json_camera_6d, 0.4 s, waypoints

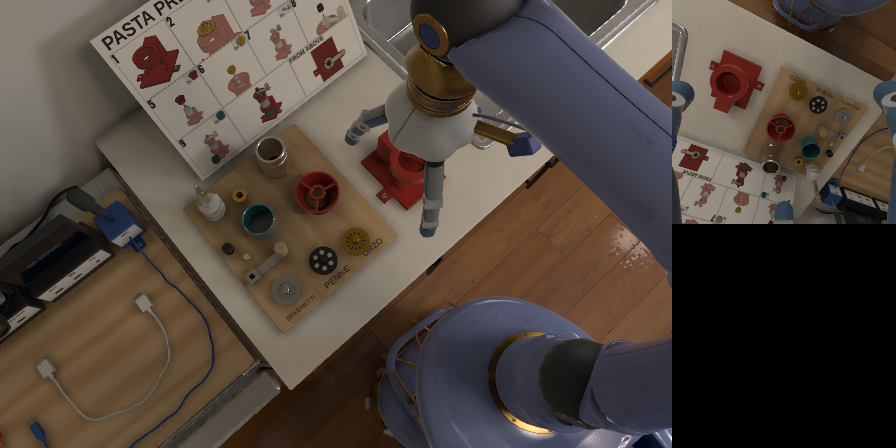R 95 -73 566, 3 30 95, -81 57 -15, 142, tips 0 -82 147, 71 41 147, -71 41 147. Base. Camera 1759, -3 -30 -96
{"arm": {"position": [0.095, -0.073, 0.566], "rotation": [0.585, 0.770, -0.256, -0.811, 0.566, -0.150], "gripper": 0.142, "thumb": [0.000, -0.082, 0.147], "index": [0.071, 0.041, 0.147], "middle": [-0.071, 0.041, 0.147]}, "base": [0.000, 0.000, 0.000]}

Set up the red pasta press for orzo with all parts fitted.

{"arm": {"position": [0.095, -0.073, 0.566], "rotation": [0.585, 0.770, -0.256, -0.811, 0.566, -0.150], "gripper": 0.142, "thumb": [0.000, -0.082, 0.147], "index": [0.071, 0.041, 0.147], "middle": [-0.071, 0.041, 0.147]}, "base": [-0.006, 0.075, 0.001]}
